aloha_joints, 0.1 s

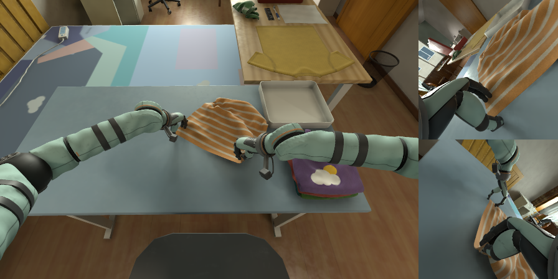R joints 54 58 -72 120 55 -55 51, 414 -104 832, 0 0 -100, 67 74 0, 0, tips 9 38 102, 19 41 104, 3 48 106. L joints 50 40 -57 88 55 -58 46, 548 113 792, 1 0 -100, -87 48 -1, 41, tips 13 -12 104, 18 -66 105, 4 -66 105. Torso joints 257. Base. Head 0 50. Camera 125 0 1371, 55 0 -83, 0 -100 0
[0.870, 0.696, -0.992, 1.539, 0.965, -1.016, 0.804, 0.51, 0.013, -0.012, 0.104, 0.018, -0.066, 0.105, 0.004, -0.066, 0.105, 0.951, 1.008, -1.261, 2.091, 0.962, -0.954, 0.899, 0.00, 0.009, 0.038, 0.102, 0.019, 0.041, 0.104, 0.003, 0.048, 0.106, 0.257, 0.000, 0.000, 0.000, 0.001, 0.874]

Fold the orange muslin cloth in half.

[0.873, 0.690, -0.995, 1.526, 0.969, -1.013, 0.797, 0.42, 0.013, -0.017, 0.104, 0.018, -0.061, 0.105, 0.003, -0.062, 0.105, 0.952, 1.008, -1.261, 2.090, 0.964, -0.953, 0.898, 0.00, 0.016, 0.059, 0.091, 0.016, 0.028, 0.097, 0.004, 0.037, 0.100, 0.257, 0.000, 0.000, 0.000, 0.003, 0.871]
